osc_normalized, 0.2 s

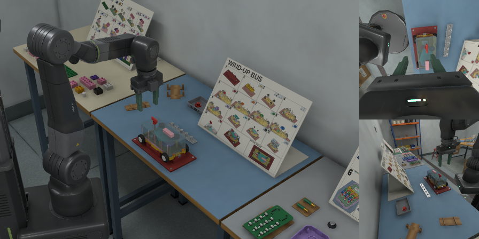R 368 179 994, 0 0 -100, 90 44 0, 59. Base. Camera 130 -1336 1980, 19 80 -57, 97 -23 0

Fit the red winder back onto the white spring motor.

[-0.136, -0.081, 0.077, 0.003, -0.004, 0.000, -0.17, 0.000, 0.000, 0.000]
